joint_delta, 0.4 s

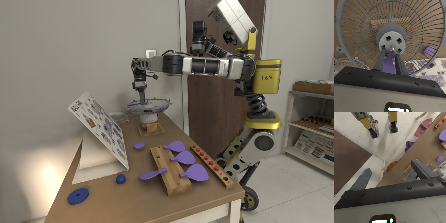R joints 119 5 -75 98 -58 102 -80, 275 48 343, 0 0 -100, 0 100 0, 110. L joints 99 36 -95 69 97 -92 56, 552 237 175, 0 0 -100, -39 92 0, 28. Torso joints 378. Base. Camera 54 1016 371, 39 -88 -28, -92 -39 -6

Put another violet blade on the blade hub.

R500499500499500500500500 L541525521522512447517500 B500500500
